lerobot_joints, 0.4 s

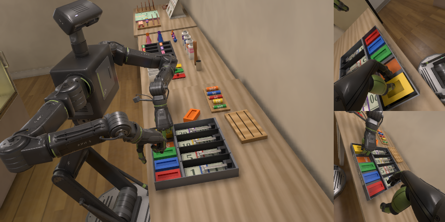R joints 92 97 -88 122 109 -60 -31, 353 -344 181, 1 0 -100, 63 78 0, 59, tips 15 10 124, 24 84 125, 7 84 126, -10 40 66, -21 39 59. L joints 67 19 -87 114 62 -74 20, 320 -45 42, -8 26 -96, -25 93 27, 8, tips 15 -35 125, 24 -58 126, 6 -58 125, -10 -43 56, -22 -42 51. Torso joints 453. Base. Camera 598 -1096 847, -19 83 -53, 98 14 -12
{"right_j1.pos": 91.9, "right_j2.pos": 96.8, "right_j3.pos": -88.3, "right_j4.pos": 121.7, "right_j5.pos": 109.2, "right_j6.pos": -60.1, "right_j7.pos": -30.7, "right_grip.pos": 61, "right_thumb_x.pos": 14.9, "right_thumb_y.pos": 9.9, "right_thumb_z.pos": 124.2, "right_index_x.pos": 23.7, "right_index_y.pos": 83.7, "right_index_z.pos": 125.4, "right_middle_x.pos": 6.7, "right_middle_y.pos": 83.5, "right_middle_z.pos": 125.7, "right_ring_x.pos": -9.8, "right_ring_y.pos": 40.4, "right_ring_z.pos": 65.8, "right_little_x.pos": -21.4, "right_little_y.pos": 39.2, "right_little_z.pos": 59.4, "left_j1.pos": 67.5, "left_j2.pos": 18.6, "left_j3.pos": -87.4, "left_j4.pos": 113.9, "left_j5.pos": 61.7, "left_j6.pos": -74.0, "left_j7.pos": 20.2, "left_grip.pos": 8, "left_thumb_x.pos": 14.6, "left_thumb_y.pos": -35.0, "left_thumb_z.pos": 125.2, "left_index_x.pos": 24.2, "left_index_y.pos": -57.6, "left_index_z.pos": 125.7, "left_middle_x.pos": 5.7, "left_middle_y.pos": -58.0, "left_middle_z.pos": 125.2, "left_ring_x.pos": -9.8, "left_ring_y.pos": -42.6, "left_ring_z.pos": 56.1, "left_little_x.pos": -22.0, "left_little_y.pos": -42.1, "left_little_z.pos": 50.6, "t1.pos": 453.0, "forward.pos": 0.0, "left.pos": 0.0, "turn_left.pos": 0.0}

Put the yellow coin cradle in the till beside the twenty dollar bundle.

{"right_j1.pos": 91.9, "right_j2.pos": 96.8, "right_j3.pos": -88.3, "right_j4.pos": 121.7, "right_j5.pos": 109.1, "right_j6.pos": -60.1, "right_j7.pos": -30.7, "right_grip.pos": 61, "right_thumb_x.pos": 14.9, "right_thumb_y.pos": 10.1, "right_thumb_z.pos": 124.2, "right_index_x.pos": 23.7, "right_index_y.pos": 83.5, "right_index_z.pos": 125.4, "right_middle_x.pos": 6.7, "right_middle_y.pos": 83.4, "right_middle_z.pos": 125.6, "right_ring_x.pos": -9.8, "right_ring_y.pos": 40.6, "right_ring_z.pos": 65.6, "right_little_x.pos": -21.1, "right_little_y.pos": 39.3, "right_little_z.pos": 59.1, "left_j1.pos": 66.9, "left_j2.pos": 18.6, "left_j3.pos": -87.8, "left_j4.pos": 113.5, "left_j5.pos": 61.0, "left_j6.pos": -73.4, "left_j7.pos": 19.9, "left_grip.pos": 1, "left_thumb_x.pos": 15.6, "left_thumb_y.pos": -49.5, "left_thumb_z.pos": 120.2, "left_index_x.pos": 22.2, "left_index_y.pos": -50.1, "left_index_z.pos": 123.2, "left_middle_x.pos": 5.7, "left_middle_y.pos": -51.0, "left_middle_z.pos": 122.7, "left_ring_x.pos": -9.9, "left_ring_y.pos": -42.8, "left_ring_z.pos": 56.1, "left_little_x.pos": -21.5, "left_little_y.pos": -41.7, "left_little_z.pos": 51.0, "t1.pos": 453.0, "forward.pos": 0.1, "left.pos": 0.0, "turn_left.pos": 0.0}
